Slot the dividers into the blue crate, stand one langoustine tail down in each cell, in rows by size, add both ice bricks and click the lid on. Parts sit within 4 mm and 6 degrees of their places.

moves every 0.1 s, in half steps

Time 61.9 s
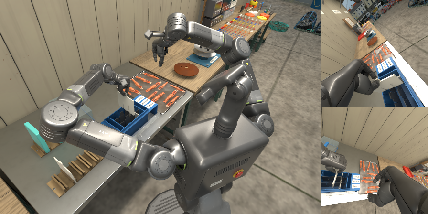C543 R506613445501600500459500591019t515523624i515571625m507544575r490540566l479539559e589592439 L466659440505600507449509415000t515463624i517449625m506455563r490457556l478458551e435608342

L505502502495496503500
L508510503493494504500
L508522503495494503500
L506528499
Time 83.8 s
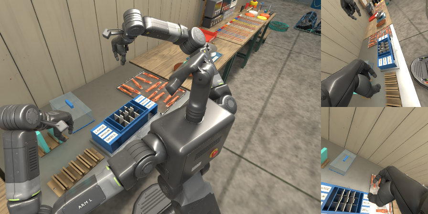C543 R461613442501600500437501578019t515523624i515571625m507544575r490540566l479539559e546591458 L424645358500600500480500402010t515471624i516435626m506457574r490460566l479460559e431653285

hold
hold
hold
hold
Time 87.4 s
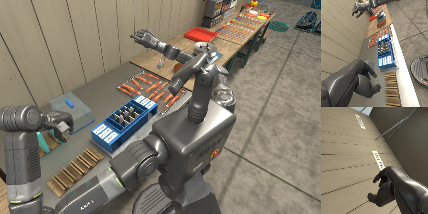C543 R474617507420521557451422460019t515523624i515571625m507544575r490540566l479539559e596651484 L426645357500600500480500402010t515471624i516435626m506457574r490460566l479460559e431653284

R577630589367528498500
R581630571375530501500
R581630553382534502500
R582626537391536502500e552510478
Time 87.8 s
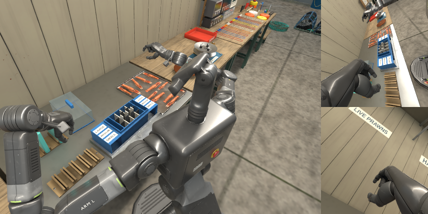C543 R491646520430563535453423543019t515523624i515571625m507544575r490540566l479539559e609656480 L426645357500600500480500402010t515471624i516435626m506457574r490460566l479460559e431653284

R579616523402538501500e550500479
R578606512412538500500
R572592501426536500500
R568582497434534498500
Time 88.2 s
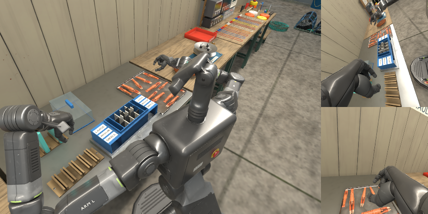C543 R507668521436576510472464589019t515523624i515571625m507544575r490540566l479539559e619656475 L426645357500600500480500402010t515471624i516435626m506457574r490460566l479460559e431653284

R559570492445532497500
R551556490455528496500
R542546490464524496500
R531532491471518497500
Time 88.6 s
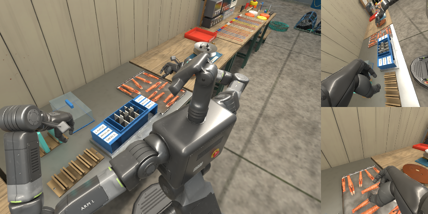C543 R517679518438578498489494599019t515523624i515571625m507544575r490540566l479539559e624655473 L426645357500600500480500402010t515471624i516435626m506457574r490460566l479460559e431653284

R521522494481512498500
R512510496490506498500
hold
hold
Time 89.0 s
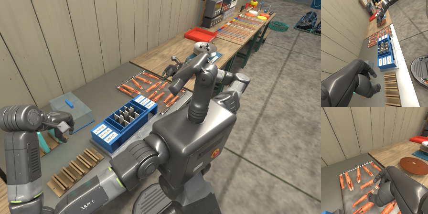C543 R519681517438579496493500600019t515523624i515571625m507544575r490540566l479539559e626655472 L426645357500600500480500402010t515471624i516435626m506457574r490460566l479460559e431653284

hold
R499500503
hold
R498504505500498500500t500504500i500496500
R495518512500492500500
R491530518500482500500t500504500i500496500
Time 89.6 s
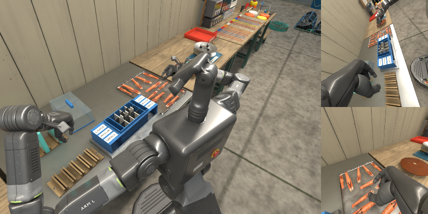C543 R518682518439579495491500600015t515525624i515568625m507544575r490540566l479539559e625655472 L426645357500600500480500402010t515471624i516435626m506457574r490460566l479460559e431653284

R489538522500472500500t500501500
R488538524500466500500t501506499i501494499m500500499r500500499
R487538527500464500500t500500501i500499500r500501500
R487538527500464500500t500503500i500497500r500501500
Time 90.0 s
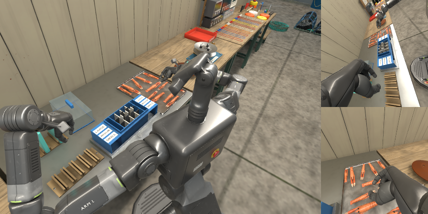C543 R516690522442579481469501595009t516530624i516564625m507544574r490540566l479539559e623657473 L426645357500600500480500402010t515471624i516435626m506457574r490460566l479460559e431653284

R487538527500462500500t500511497i501489497m500500498r500500498l500501498
R489538526502462499500t500502500i499500500m500500501r500499500l500500501
R488538524502462499500t499498501i499503501l500500501
R487538522502462499500t500494502r500500501
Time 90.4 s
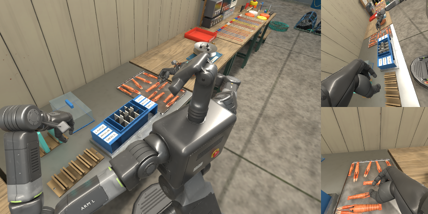C543 R514698527449579466446501584005t515533624i515562625m507544574r490540565l479539559e615663476 L426645357500600500480500402010t515471624i516435626m506457574r490460566l479460559e431653284

R487540522500462500500
R487540522501462502500
R489540517501462502500
R491538513502466499500
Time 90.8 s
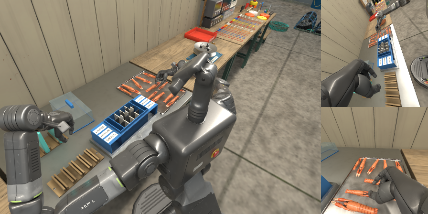C543 R512706530457578455427500569009t515530625i515564626m507544575r490540566l479539560e600669479 L426645357500600500480500402010t515471624i516435626m506457574r490460566l479460559e431653284

R495536507502476499500
R497532504502484499500
hold
R501504502
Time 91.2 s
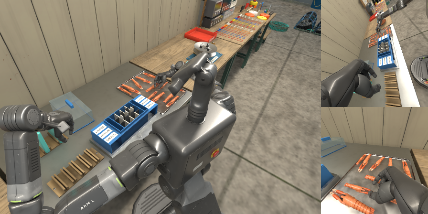C543 R510713531466579449417500556009t515530625i515564626m507544575r490540566l479539560e591671480 L426645358500600500480500402010t515471624i516435626m506457574r490460566l479460559e431653284

hold
hold
R502518499
R503536496
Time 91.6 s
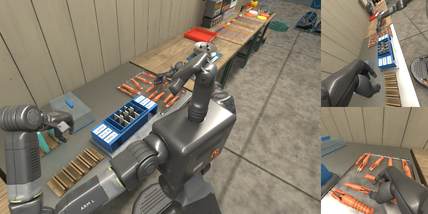C543 R511716531466579449417500556009t515530625i515564626m507544575r490540566l479539560e591671480 L426645357500600500480500402010t515471624i516435626m506457574r490460566l479460559e431653284

R503546496
R502540499
R500526500
hold
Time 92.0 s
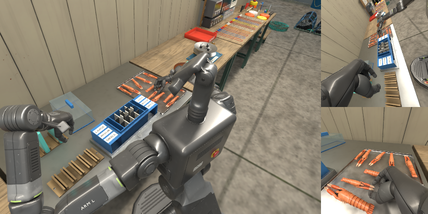C543 R511722531466579449417500556009t515530625i515564626m507544575r490540566l479539560e588674479 L426645357500600500480500402010t515471624i516435626m506457574r490460566l479460559e431653284

hold
hold
Rt500507500i501494500
hold
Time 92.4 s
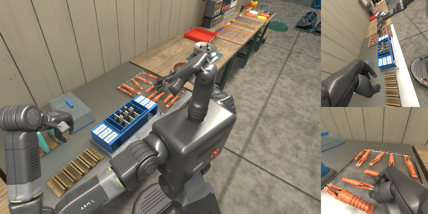C543 R511722531466579449417500556005t515532625i515562626m507544575r490540566l479539560e588674479 L426645357500600500480500402010t515471624i516435626m506457574r490460566l479460559e431653284

Rt500507500i501494500
Rt500502499
Rt500505498i501494498m500500498r500500499l500500499
Rt500506497i501493497m500500497r500500497l500500497
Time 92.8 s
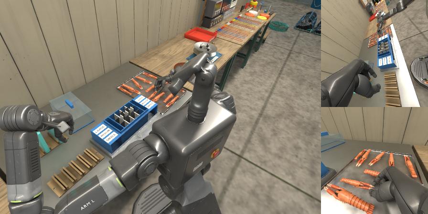C543 R511722531466579449417500556001t515535625i516559626m507544574r490540565l479539559e588674479 L426645357500600500480500402010t515471624i516435626m506457574r490460566l479460559e431653284

R502494499504498498500t500507498i501494498m500500497l501500497
R498484496511498495500i500495499m500500497r500500497
R494470492519500488500t500506499m500500497r500501498l500501498
R493460486525500483500m500500497r500501498e547468508
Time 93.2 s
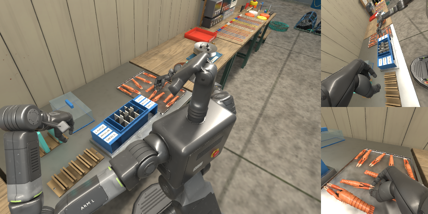C543 R510719530471585457417500556001t515535625i516559626m507544570r490541562l479540556e592673479 L426645358500600500480500402010t515471624i516435626m506457574r490460566l479460559e431653284

R491454482530500480500t501505499i501494498
R491452482532500479500
R489452483534500478500
R490456485534500478500
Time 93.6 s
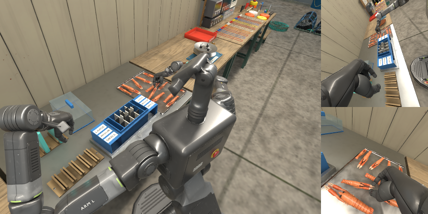C543 R509710528485596478417500556001t515535625i516558626m507544569r490541561l478540555e599665481 L426645357500600500480500402010t515471624i516435626m506457574r490460566l479460559e430653284

R490458485534500478500
R490460485532500479500t501507498m500500499
R490462485532500479500r500501499l500500499
R490464485532500479500t501508498i501494498m500500498
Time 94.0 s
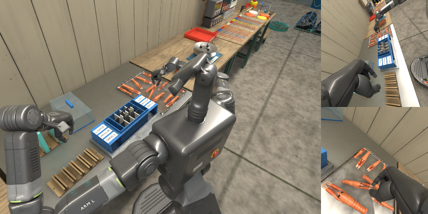C543 R507702525500600501417499556001t515535625i516559626m507544568r490541561l478540555e600660482 L426645357500600500480500402010t515471624i516435626m506457574r490460566l479460559e430653284

R491466487533500476500r500501498
R491468487533500476500t501507498l501500499
R493470486534500478500
R493468486532500479500
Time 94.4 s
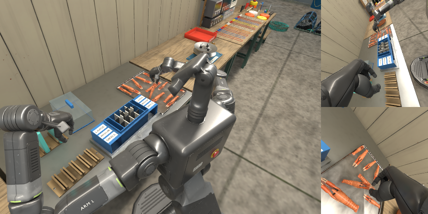C543 R506696523515596524417499556001t515536625i516559626m507544567r490542559l479540554e596657483 L426645357500600500480500402010t515471624i516435626m506457574r490460566l479460559e430653284

R492466488532500479500t501506498
R492464488533500476500
R493454486531498477500
R493436486532496479500t501506499i501495499r500500501e468468507
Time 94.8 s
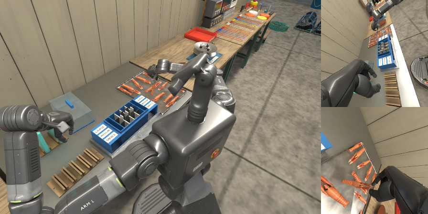C543 R505687522529584545416499555001t515535625i516559625m507544567r490542559l479540554e590654485 L426645357500600500480500402010t515471624i516435626m506457574r490460566l479460559e430653284

R495416487526490485500m500500501
R497404486515478490500l500500501
R496414471506468495500
R490434449504462498500t500505498
